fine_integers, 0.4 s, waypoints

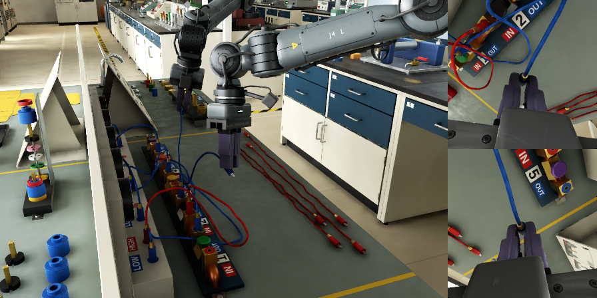R 278 -193 139, 13 -18 -98, 93 -31 18, 10. L 279 230 139, 9 22 -97, -80 -57 -20, 10. Base. Camera 535 960 493, -29 -87 -39, -95 32 0
27792,-19321,13943,23788,16915,71,1037,27856,23018,13928,-25864,13089,307,1036,0,0,0

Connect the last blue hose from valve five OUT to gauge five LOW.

32542,-21100,16950,26933,15101,4953,48,35412,12962,16887,-28328,10227,-4925,49,1,12,0
